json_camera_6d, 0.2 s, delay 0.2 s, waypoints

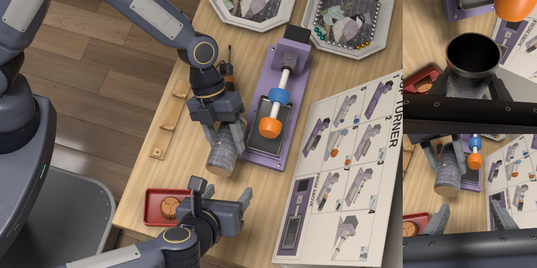R 53 115 938, 40 -33 85, 91 4 -41, 68. L 57 26 1049, 29 86 41, 80 2 -61, 56. Camera 1948, 2 -40 -92
{"right": {"position": [0.053, 0.115, 0.938], "rotation": [-0.108, -0.942, -0.319, 0.910, 0.036, -0.413], "gripper": 0.068}, "left": {"position": [0.057, 0.026, 1.049], "rotation": [0.533, -0.504, 0.680, 0.795, 0.023, -0.606], "gripper": 0.056}}

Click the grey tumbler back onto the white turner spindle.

{"right": {"position": [0.053, 0.115, 0.938], "rotation": [-0.107, -0.942, -0.318, 0.911, 0.035, -0.410], "gripper": 0.068}, "left": {"position": [0.116, 0.081, 1.057], "rotation": [0.535, -0.503, 0.679, 0.794, 0.024, -0.608], "gripper": 0.047}}
